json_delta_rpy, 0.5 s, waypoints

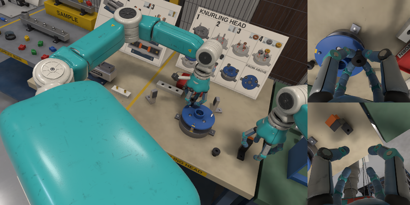R 461 -185 135, 0 -1 -100, -86 -52 1, 50, tips 0 -32 123, 32 0 123, 0 31 123, -32 0 123. L 475 91 98, 1 0 -100, -10 100 0, 21, tips 0 17 122, 17 0 123, 0 -17 122, -17 0 123. Base. Camera -79 -217 681, 52 47 -72, 76 -64 13

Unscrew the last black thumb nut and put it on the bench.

{"right": {"position": {"x": 2.6, "y": 47.1, "z": -3.3}, "rotation": {"roll": 0.0, "pitch": -0.1, "yaw": -1.2}, "thumb": {"thumb_x": 0.0, "thumb_y": -0.3, "thumb_z": -0.1}, "index": {"index_x": 0.1, "index_y": 0.0, "index_z": -0.1}, "middle": {"middle_x": 0.0, "middle_y": 0.9, "middle_z": -0.1}, "ring": {"ring_x": -0.7, "ring_y": 0.0, "ring_z": -0.1}}, "left": {"position": {"x": -0.9, "y": 14.7, "z": 23.2}, "rotation": {"roll": -0.1, "pitch": 0.1, "yaw": 0.2}, "grip": 0.05, "thumb": {"thumb_x": 0.0, "thumb_y": -15.5, "thumb_z": -8.7}, "index": {"index_x": -23.0, "index_y": 0.0, "index_z": -14.0}, "middle": {"middle_x": 0.0, "middle_y": 22.7, "middle_z": -13.8}, "ring": {"ring_x": 23.7, "ring_y": 0.0, "ring_z": -14.2}}, "base": {"forward": 0.3, "left": 0.0, "turn_left": 0.0}}
